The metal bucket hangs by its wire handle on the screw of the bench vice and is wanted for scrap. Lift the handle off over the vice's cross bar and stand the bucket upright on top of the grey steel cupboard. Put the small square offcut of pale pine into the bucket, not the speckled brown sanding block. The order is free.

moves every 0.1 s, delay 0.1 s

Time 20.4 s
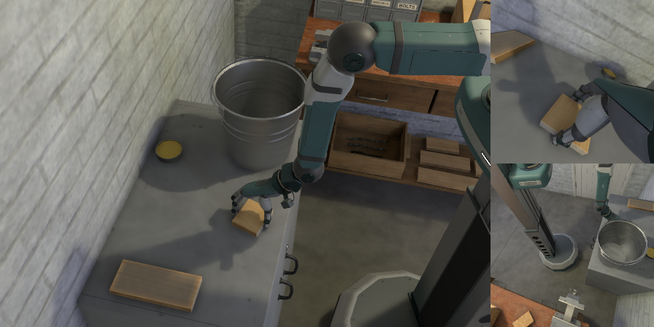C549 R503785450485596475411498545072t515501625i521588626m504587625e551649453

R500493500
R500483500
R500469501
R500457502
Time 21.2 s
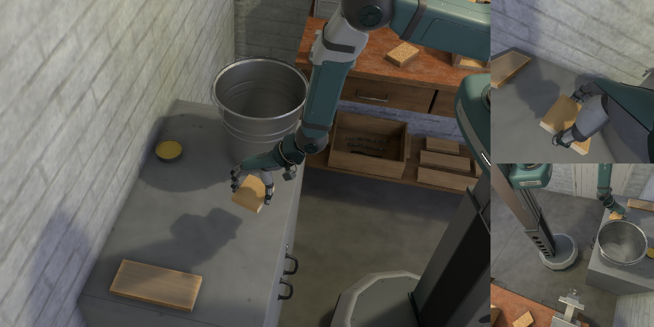C549 R503758452486596476411499546072t515501625i521588626m504587625e554625453

R501447507501500498500
R500448508500501498500
R500449513500502498500
R502452521501503497500
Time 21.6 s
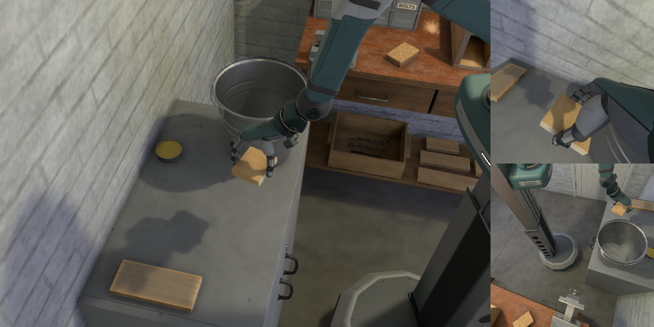C549 R504735456489597477412501547072t515501625i521588626m504587625e564604454

R503458530501505497500
R503464538501507498500
R503475545500508498500
R504484550500509498500
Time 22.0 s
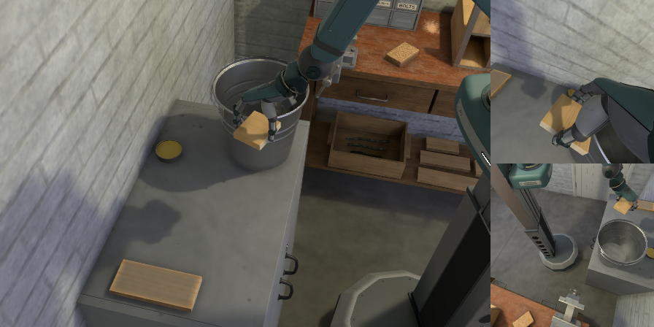C549 R505717470490597478416503554072t515501625i521588626m504587625e576589458

R504493553500510498500
R505499555500510499500
R506502556501509499500
R505503555501509499500
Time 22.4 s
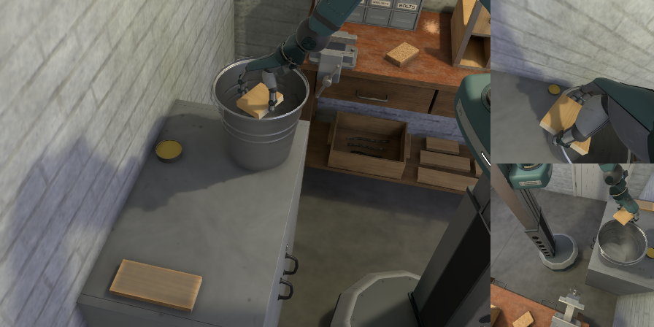C549 R507715492489597480425505566072t515501625i521588626m504587625e580588466

R505503553500509499500
R505503549500508499500
R505502537500506499500
R504501524
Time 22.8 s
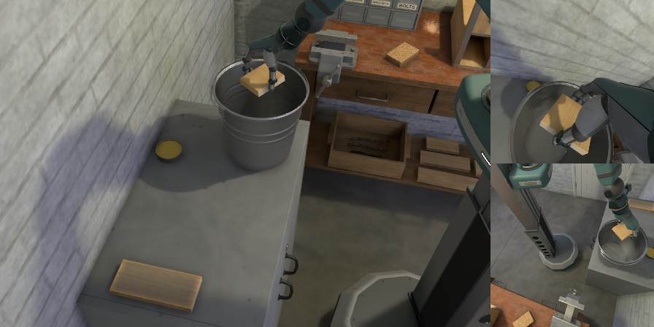C549 R509716514489598481434507575072t515501625i521588626m504587625e581592476

R502500512501501500500
R501500504
hold
hold
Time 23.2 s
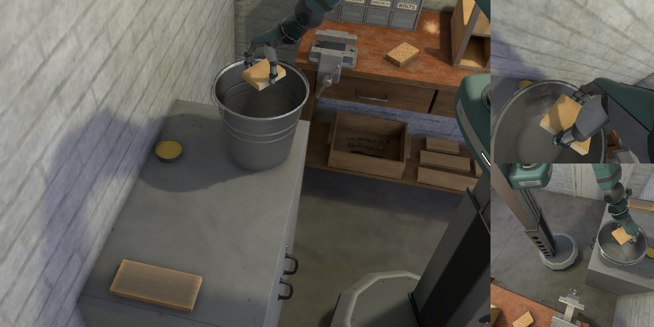C549 R509717518489598482435507576072t515501625i521588626m504587625e581594479

R500506501t501517501i500489500
R500514500499500499500t501515501i500490500m500494500
R499528500499500498500t501513501i500491500m500495500
R498539501498500498500
R497546501498500497500t501512501i499492500
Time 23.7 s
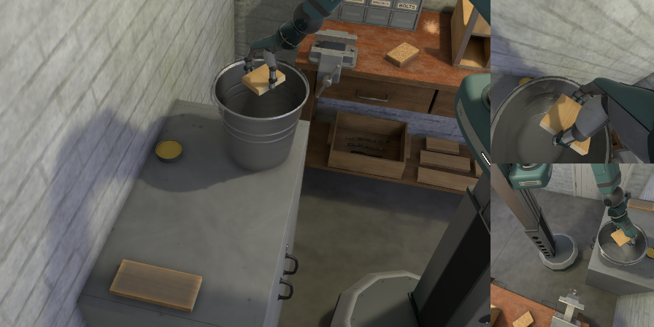C549 R509723518490598481436508576072t515500625i522588626m504587625e578598481

R498549500498500497500m500496500
R498550500498500497500t501511501i500493500
R498550500498500497500
R498550501499500497500
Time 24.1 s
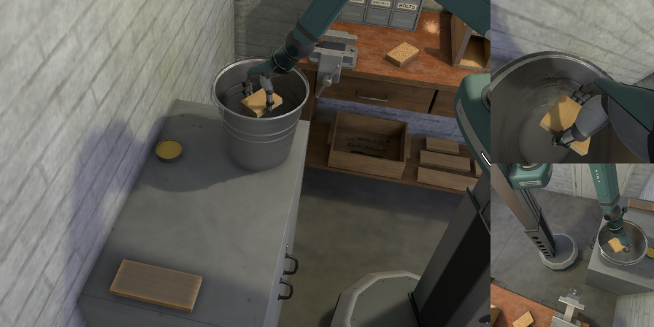C549 R508744518495597478436514576072t515500625i521588626m504587626e570614486

R498550501499500498500
R498549501499500498500t500511500
R499546500498500498500
R499538500499500498500
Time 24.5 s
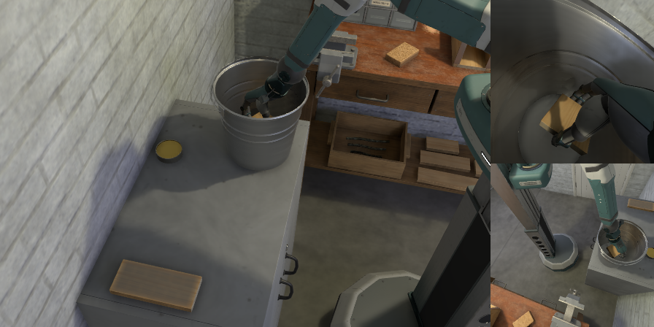C549 R507766518499597475436519575072t515500625i521588626m504587626e565634489

R500529501
R500519501
R501512500
R501505500
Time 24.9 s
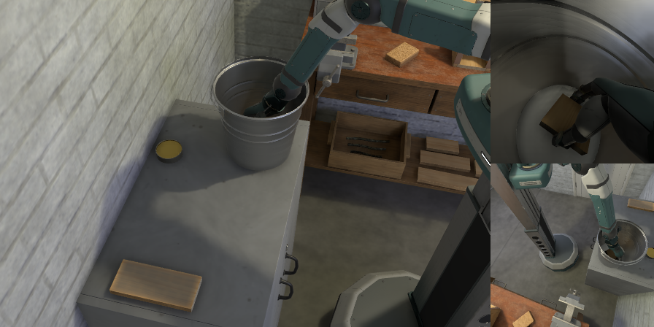C549 R507780518501596474437521575073t515500624i521588626m504587626e564647489

hold
R500500500
hold
Rt500508501i500495500m500497499
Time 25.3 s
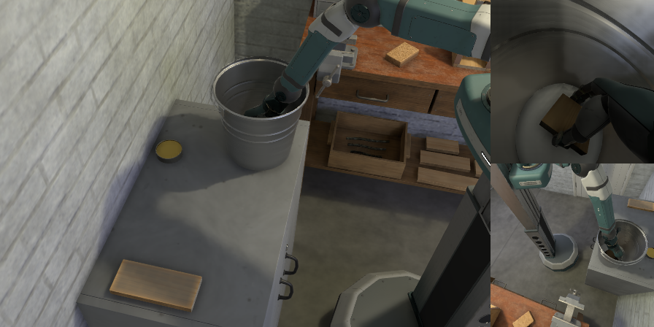C549 R507781518501597474437521575073t515500624i522588626m504587626e564648490

Rt500503500i500498500m500499500
Rt500499500i500501500m500501500
Rt500497500i500503500m500503500
Rt500495500i500505500m500505500
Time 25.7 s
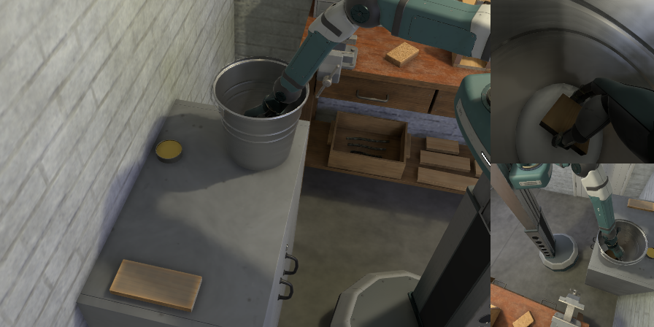C549 R507781518501597474437521575074t515499624i522588626m504588626e564648489

Rt500492500i500511500m500512500
Rt500497500
hold
R500499500
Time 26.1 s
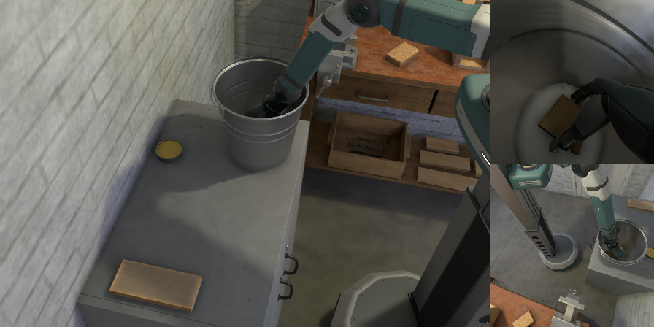C549 R507781518501597474437521575092t515491624i522599626m504598626e564648490

R500495500
R500488500
R500476500
R501465500
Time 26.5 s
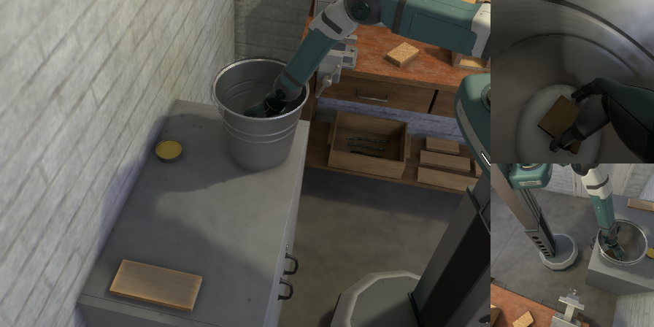C549 R507779518501597474437521575092t515493624i522600626m504600626e564646490

R502457499500500501500
R504452498501500501500
R505451497501500502500
R506451496501500502500
